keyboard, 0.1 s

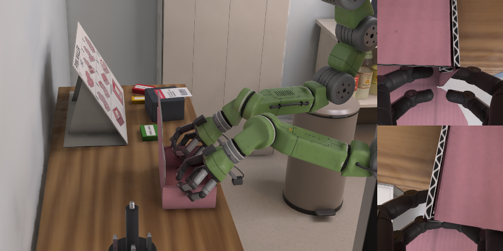R -14 816 1465, -80 60 -3, 17 17 -97, 5, tips 20 -12 133, 18 9 126, -18 7 128, -18 -4 128. L 7 806 1264, -77 63 -7, 9 0 -100, 17, tips 18 16 130, 18 -17 130, -18 -16 130, -18 16 130. Base. Camera 866, 1 45 90, 100 -3 0

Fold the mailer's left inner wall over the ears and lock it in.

R> x5 L> j1 x5 thumb 0 -5 0 index 0 4 0 middle 0 6 0 ring 0 -5 0
